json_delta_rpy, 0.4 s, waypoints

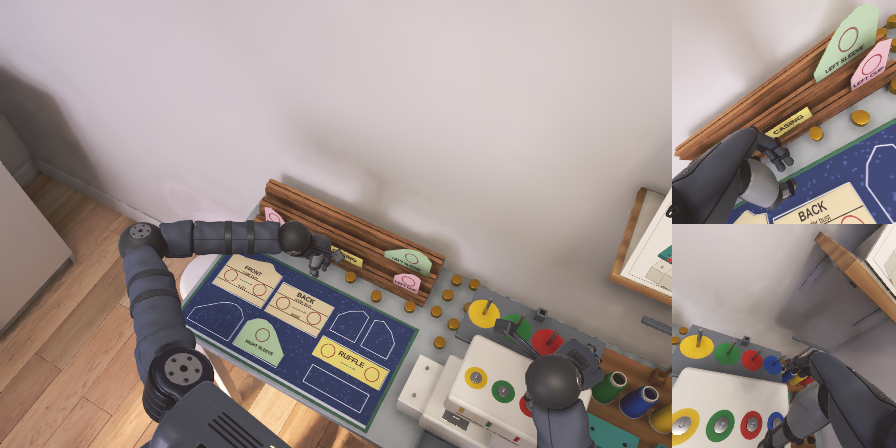R 599 -146 1108, 0 0 -100, 100 0 0, 96, tips 15 -12 123, 21 106 124, 4 106 125, -13 107 122, -28 104 102. L 481 403 828, -20 -15 -97, -86 -44 24, 16, tips 15 -31 124, 24 -62 126, 6 -62 126, -10 -40 66, -22 -39 60. Camera 115 -189 2085, 32 45 -83, 80 -60 -2

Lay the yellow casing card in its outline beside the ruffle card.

{"right": {"position": {"x": -0.1, "y": 0.2, "z": 0.1}}, "left": {"position": {"x": 55.5, "y": 8.1, "z": 9.7}, "rotation": {"roll": 16.9, "pitch": -22.9, "yaw": -5.1}, "grip": 0.16, "thumb": {"thumb_x": 0.2, "thumb_y": -0.3, "thumb_z": 0.7}, "index": {"index_x": 0.0, "index_y": -0.1, "index_z": 0.0}, "middle": {"middle_x": 0.0, "middle_y": -0.1, "middle_z": 0.0}, "ring": {"ring_x": -0.1, "ring_y": 0.0, "ring_z": 0.1}, "little": {"little_x": 0.2, "little_y": 0.0, "little_z": 0.1}}}
